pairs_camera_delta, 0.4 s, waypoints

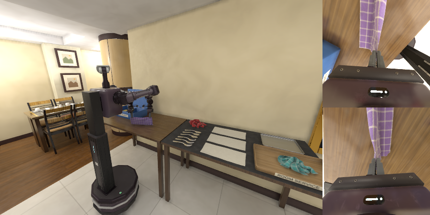R -146 125 1572, -2 96 27, 11 -26 96, 2. L -383 125 1600, 8 96 26, -11 27 -96, 2. Base. Camera 656, -3 -96 -26

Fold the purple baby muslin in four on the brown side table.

R: position x=-4 y=-33 z=-50 rotation rx=-0.1 ry=+0.0 rz=+0.1 grip=-2 | L: position x=-4 y=-34 z=-50 rotation rx=-0.1 ry=+0.0 rz=+0.2 grip=-2 | base forward=+0 left=+0 turn_left=+0.0
